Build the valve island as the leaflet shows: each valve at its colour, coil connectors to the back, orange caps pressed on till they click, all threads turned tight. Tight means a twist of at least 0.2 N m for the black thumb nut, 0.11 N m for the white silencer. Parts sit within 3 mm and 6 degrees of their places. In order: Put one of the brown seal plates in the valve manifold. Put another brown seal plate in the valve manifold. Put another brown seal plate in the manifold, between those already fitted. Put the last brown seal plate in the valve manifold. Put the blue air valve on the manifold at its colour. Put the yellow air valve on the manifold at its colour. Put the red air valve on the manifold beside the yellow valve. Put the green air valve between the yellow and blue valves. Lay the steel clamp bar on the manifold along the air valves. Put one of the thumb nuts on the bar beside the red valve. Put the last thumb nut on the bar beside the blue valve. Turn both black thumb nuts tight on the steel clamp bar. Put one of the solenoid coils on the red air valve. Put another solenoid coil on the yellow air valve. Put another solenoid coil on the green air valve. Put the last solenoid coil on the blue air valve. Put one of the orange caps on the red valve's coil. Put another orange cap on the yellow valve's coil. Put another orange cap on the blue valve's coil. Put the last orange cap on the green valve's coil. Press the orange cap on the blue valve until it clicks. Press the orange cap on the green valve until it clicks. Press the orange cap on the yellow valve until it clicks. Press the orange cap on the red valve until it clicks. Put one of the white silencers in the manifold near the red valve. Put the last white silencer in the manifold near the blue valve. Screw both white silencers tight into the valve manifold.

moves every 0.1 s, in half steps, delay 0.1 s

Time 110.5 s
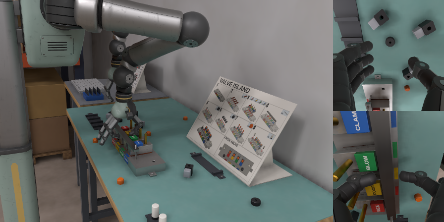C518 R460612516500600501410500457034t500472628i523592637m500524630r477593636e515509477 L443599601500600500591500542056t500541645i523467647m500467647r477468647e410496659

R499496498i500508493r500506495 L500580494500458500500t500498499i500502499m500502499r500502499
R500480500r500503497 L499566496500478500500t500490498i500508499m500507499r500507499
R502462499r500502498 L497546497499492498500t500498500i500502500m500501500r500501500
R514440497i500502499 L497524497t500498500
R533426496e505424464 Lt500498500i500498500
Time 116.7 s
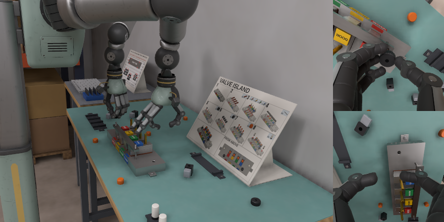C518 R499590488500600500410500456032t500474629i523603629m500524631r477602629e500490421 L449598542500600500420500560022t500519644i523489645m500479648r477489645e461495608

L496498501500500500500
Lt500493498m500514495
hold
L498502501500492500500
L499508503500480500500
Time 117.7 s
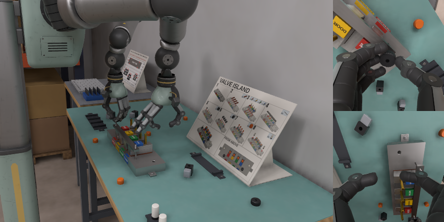C518 R499590488500600500410500456032t500474629i523603629m500524631r477602629e500490421 L450602543500600500408500539022t500519644i523489645m500479648r477489645e460500608

L498514501500500500500
L498514501
L498510501
L496506500
hold
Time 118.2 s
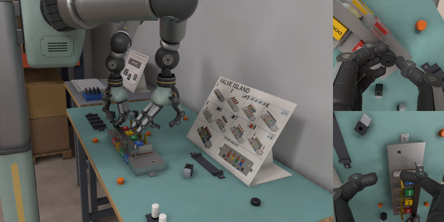C518 R499590488500600500410500456032t500474629i523603629m500524631r477602629e500490421 L450605543500600500408500539022t500520645i523489645m500480647r477489645e460503608

hold
L498500501500542500500e503484490
L498500501500586500500
L498500501500602500500
L498500501500602500500
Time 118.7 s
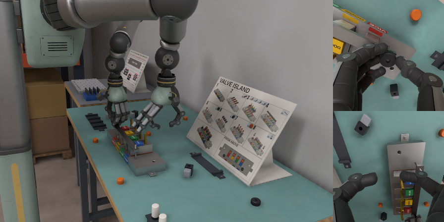C518 R498590488500600500410500456032t500474629i523603629m500524631r477602629e500490421 L450605543500600500431500572022t500520645i523489645m500480647r477489645e461500606

L500500500500600500500e504478490
L500498500500602500500
L500498500500602500500
L500498500500600500500e503476486
L500498500500600500500
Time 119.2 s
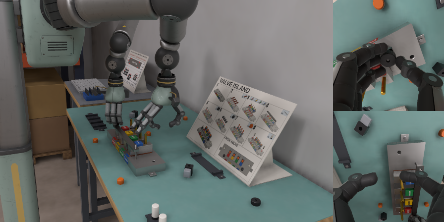C518 R498590488500600500410500456032t500474629i523603629m500524631r477602629e500489421 L450605542500600500520500598022t500520645i523489645m500480647r477489645e462495604

L500498500500594500500
L498498501500560500500
hold
hold
hold
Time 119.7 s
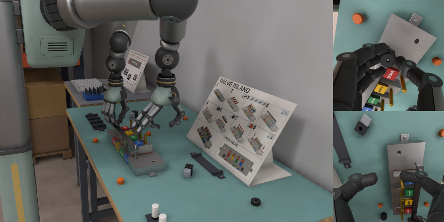C518 R499590488500600500410500456032t500474629i523603629m500524631r477602629e500490421 L450605542500600500568500573022t500520645i523489645m500480647r477489645e462491601

Rt500498503i500499501m500502502r500499501
Rt500489510i500492506m500512510r500493506
Rt500471517i500483512m500530516r500482512
Rt500458514i500479513m500537513r500477514
Rt500463506i500479511m500532506r500479511
Rt500477500m500517501
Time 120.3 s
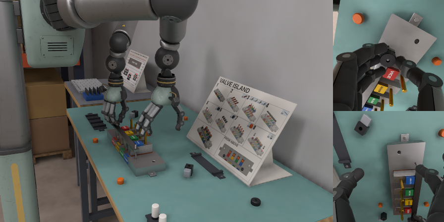C518 R498590488500600500410500456099t500442647i523584642m500559647r477583642e500490421 L450605542500600500568500574022t500520645i523489645m500480647r477489645e462491601

Rt500489498m500509499
Rt500495499m500505499
hold
R507498495500498500500t500503500i500495501m500497500r500495501 Lt500496499m500506499
R524498484500492500500t500507500i500492501m500492500r500492501 Lt500501500m500501500
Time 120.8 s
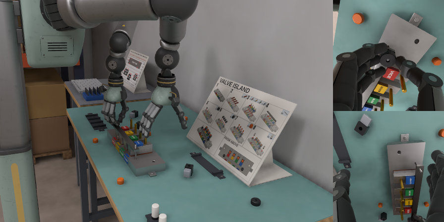C518 R499590488500600500410500456126t500425645i523574646m500573647r477574646e500490421 L450605542500600500568500574022t500520645i523489645m500480647r477489645e462491601

R546498469500484500500t500510500i500490500m500490500r500490500 Li500499500m500499500r500499500
R567498452500476500500t500510499i500490499m500490499r500490499 Lt500501500
R584496441500470500500t500509499i500490499m500490499r500490499 L498498501t500501500i500498500m500500499r500498500
R593496437500468500500t500507500i500490500m500490500r500490500e480498476 Lt500502500i500498500m500499499r500498500
R597496435499466498500t500506500i500489500m500489500r500489500 L498488501t500505499i500494500m500496499r500494500
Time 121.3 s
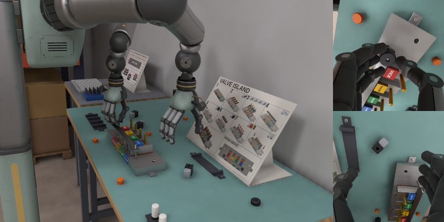C518 R516590476499600500421500439100t500439645i523558646m500557646r477558646e494491413 L450605542500600500568500574026t500522645i523488645m500478647r477488645e462491601

R599496435499466498500t500507500i500489500m500489500r500489500 L496472501t500507500i500488501m500493499r500488501
R595496436499466498500t500508499i500489500m500489500r500488500 L494464522t500505500i500488502m500495500r500488501
R597494435499466498500t500508499i500489500m500489500r500489500 L489464558m500499500r500491501
R597500435499466498500t500509499i500488500m500488500r500489500e520492522 L486470590e458460584
R594508439499466498500t500509500i500488500m500488500r500489500e525490531 L484478605i500498500
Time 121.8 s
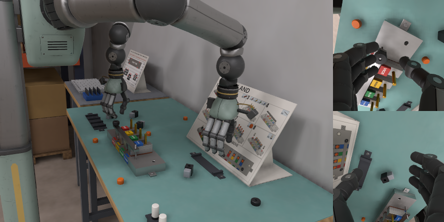C518 R544590458499600500444500417074t500448645i523541646m500540647r477541646e493491412 L449597550500600500568500574037t500527645i523475646m500472647r477475646e460485608

R590524440499468498500t500510500i500490500m500495500r500489500e532508537 L483484613
R579550445499472498500t500510500i500495500m500495500r500495500e539532543 L483484614i500499500
R560576457499480498500t500510500i500496500m500496500r500496500e536548548 L483484608e406498611
R538592472499486496500t500511500 L483486608e388524614
R519588484499492496500t500503500r500497500 L481486609e374528606
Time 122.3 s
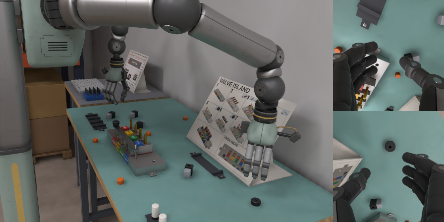C518 R566603444499600500466500406051t500462645i523530647m500530647r477530647e501495423 L446593581500600500568500574037t500528645i523474646m500473647r477474646e439478638

R505566496t500510498i500493499m500493499r500493499 L481486604e376526584
R496540500t500502500i500499500m500499500r500499500 L485488586e396524559
R496516500 L489490565
Rt500501501i500503501r500503501 L493494537
R498500501i500502500m500502500r500502500 L497498514
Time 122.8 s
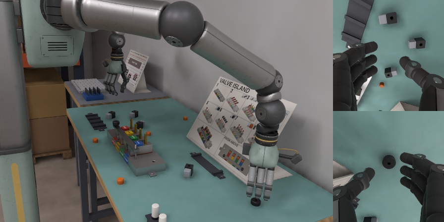C518 R568616443500600500468500405042t500468645i523527646m500527647r477527646e505503429 L442590604501600499568500574037t500528645i523474646m500473647r477474646e408484659

hold
hold
R496496501500498500500
hold
hold
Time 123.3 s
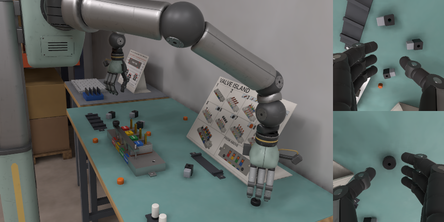C518 R568616443500600500469500405042t500469645i523529646m500529647r477529646e505503429 L443590605500600500568500574037t500528645i523474646m500473647r477474646e406484659

R494516500
R492532501500502500500
R494534500
R496528501
R498516501
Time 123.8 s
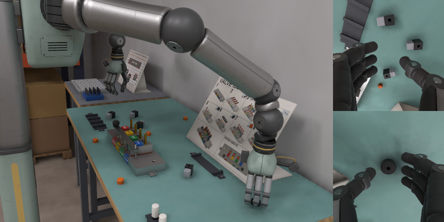C518 R567623443500600500468500405042t500469645i523529646m500529647r477529646e505507430 L443590605500600500568500574037t500528645i523474646m500473647r477474646e407484659

hold
hold
R496498501
hold
hold
Rt500504500i500497500m500497500r500497500 L501500491500486500500t500499500
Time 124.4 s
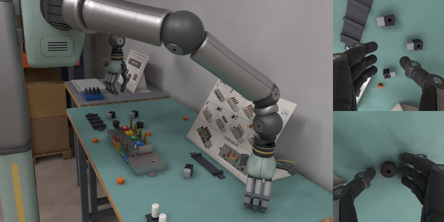C518 R567625443500600500468500405042t500469645i523529646m500529647r477529646e506508431 L442590605500600500568500574037t500528645i523474646m500473647r477474646e407484659

R498496501500498500500t500507500i500493500m500493500r500493500 L504500477500466500500t500496499i500502500m500502500r500501500
Rt500510500i500490500m500490500r500490500 L506500461500444500500t500499500i500501500m500501500
Rt500511500i500489500m500489500r500489500 L509500447500426500500t500498500m500501500
Rt500511500i500489500m500489500r500489500 L510502440500414500500t500501500m500501500e570502465
R496496500t500503499i500500499m500499500r500500499 L511502435500408500500e572504460
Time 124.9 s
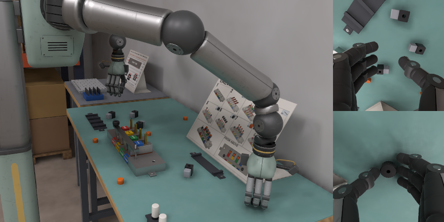C518 R567624443500600500469500405025t500478645i523520647m500521647r477520646e506508431 L444590597500600500534500594034t500526645i523475646m500474646r477475646e416485655

R496498500t500505497i500501499m500497498r500501499 L510500434500404500500e571508457
R496496500t500509496i500501499m500494497r500501499 L512500433499402498500e569510451
R496480501m500493497 L513502435499402498500e564508451
R490462508500498500500t500509497i500497499m500490497r500497499 L511502437500406500500e559516448
R468458534500482500500t500507498m500489497 L510502440500410500500e552518453
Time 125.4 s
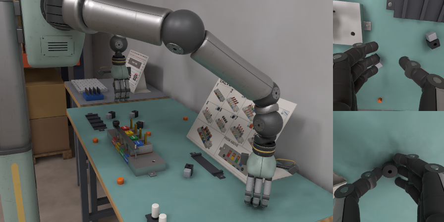C518 R567623443500600500469500405023t500482644i523517646m500522647r477517645e506507430 L448591578500600500447500585034t500527645i523475646m500475646r477475646e436487643

R446462558500466500500 L506508446499418498500e545518456
R431466575500456500500t500507498i500498500m500488497r500498500 L505520464499444498500
R423472582500452500500 L500530483500470500500
R422472585500452500500 L499522496
R424472584500452500500
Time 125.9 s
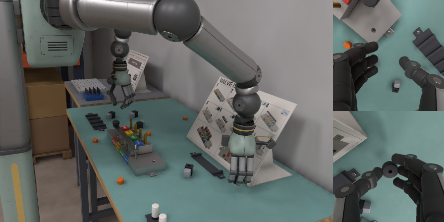C518 R553614458500600500500500400023t500482644i523514645m500522647r477514645e501499423 L451595566500600500408500539034t500527645i523475646m500475646r477475646e447493632

R423472582498450501500e505498507 L498500501499500498500
R421472583500450500500e506500510 L497498499
R421474583501450502500
R424472584501450502500
R423472582501452502500
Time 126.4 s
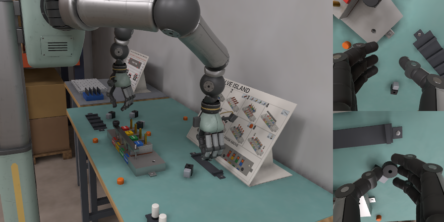C518 R532606481501600500546500411023t500482644i523513645m500522647r477513645e502497424 L451596566500600500407500538034t500527645i523475646m500475646r477475646e447494632

R422472585500452500500
R422472585500450500500i500499500m500487496r500499500
R421472583500450500500e532484574
R423472582500450500500e531482582
R425472582501452502500e528476590
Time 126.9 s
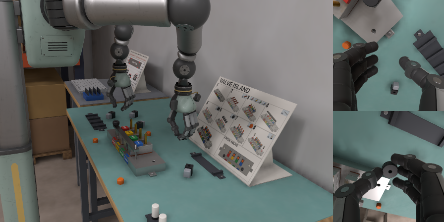C518 R511599504501600500582499442023t500482644i523513645m500522647r477513645e509494438 L451596566500600500407500538034t500527645i523475646m500475646r477475646e447494632

R426474579501454502500e522474599
R433476570500458500500
R447482556500468500500
R464486538501478502500
R481494518501488502500
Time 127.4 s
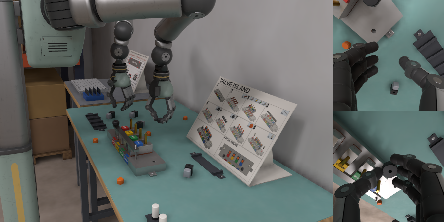C518 R493593523501600500598499480023t500482644i523512645m500522647r477512645e515488461 L451596566500600500407500538034t500527645i523475646m500475646r477475646e447494632

hold
hold
hold
R497498499 B500500499
B497501491
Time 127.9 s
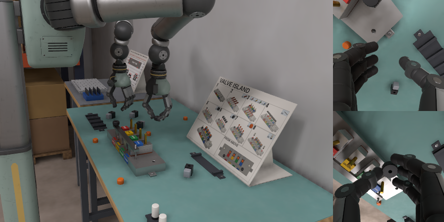C518 R491592525500600500599500485023t500482644i523512645m500522647r477512645e515488464 L451596566500600500408500538034t500527645i523475646m500475646r477475646e447494632

B493502475
B488504459
B484505446
B482506438
B482507435
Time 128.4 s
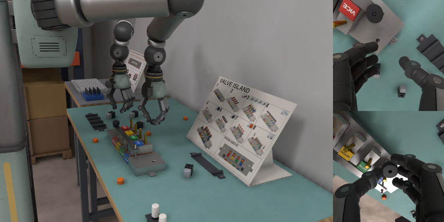C518 R486592513500600500596500473023t500482644i523512645m500522647r477512645e503488449 L451596558500600500412500548034t500527645i523475646m500475646r477475646e455494623

B483507438
B484506444
B488504458
B493502475
B497501490
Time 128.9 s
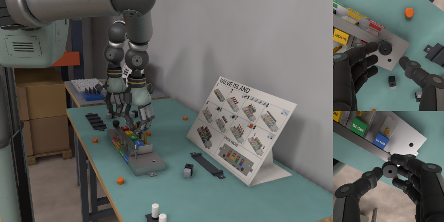C518 R473592491500600500588500453023t500482644i523512645m500522647r477512645e477488425 L449596543500600500425500566034t500527645i523475646m500475646r477475646e467494606

hold
Rm500486495
hold
hold
hold
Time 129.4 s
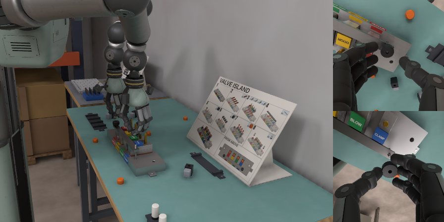C518 R473593490500600500588500452022t500482645i523512645m500522647r477512645e474488424 L449596542500600500426500567034t500527645i523475646m500475646r477475646e468494605

hold
hold
hold
hold
hold
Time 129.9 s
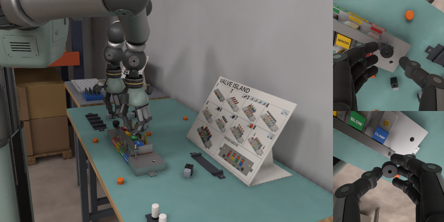C518 R473592490500600500588500452022t500481645i523512645m500522647r477512645e474488424 L449596542500600500426500567034t500527645i523475646m500475646r477475646e468494605

hold
hold
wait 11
R498510501500486500500 L498506501500488500500
R499522503500472500500 L501514502500474500500
R501526502500466500500 L503516503500468500500
